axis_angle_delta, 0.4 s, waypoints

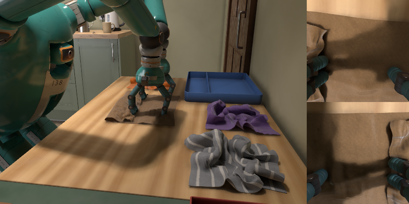R 473 -82 18, -4 0 -100, -100 0 4, 79, tips 0 -49 146, 12 48 147, -12 47 147. L 474 70 20, -5 0 -100, 100 0 -5, 78, tips 0 48 145, 12 -47 147, -12 -47 147. Base. Camera 614 -861 318, -15 93 -32, 99 16 -1

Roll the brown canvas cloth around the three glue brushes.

right position: -0.3 0.0 -0.1; rotation: 0.14 -0.99 -0.03 0.4; gripper: 9.1; thumb: 0.0 -0.8 0.0; index: 0.0 0.5 0.0; middle: 0.0 0.6 0.0
left position: -0.3 0.1 0.0; rotation: 0.15 -0.99 -0.02 0.5; gripper: 8.8; thumb: 0.0 0.6 0.0; index: 0.0 -0.6 0.0; middle: 0.0 -0.5 0.0
base: 0.0 0.0 0.0
